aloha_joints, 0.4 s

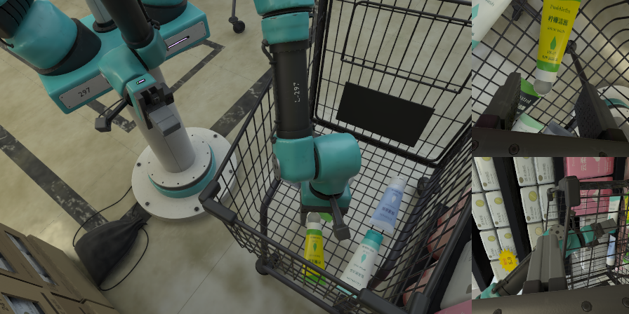R joints -30 61 140 31 -100 75, 495 -61 865, 99 3 -15, -15 -10 -98, 0. L joints -5 75 76 -25 25 164, 750 114 629, 12 -18 -98, -66 -75 6, 62. Camera 914 -135 1295, -52 25 -82, 58 80 -13
[-0.079, 1.307, 1.322, -0.430, 0.441, 2.868, 0.66, -0.516, 1.068, 2.449, 0.538, -1.738, 1.308, 0.00]

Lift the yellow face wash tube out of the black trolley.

[-0.087, 1.419, 1.197, -0.544, 0.565, 2.923, 0.66, -0.551, 1.067, 2.437, 0.563, -1.736, 1.172, 0.00]
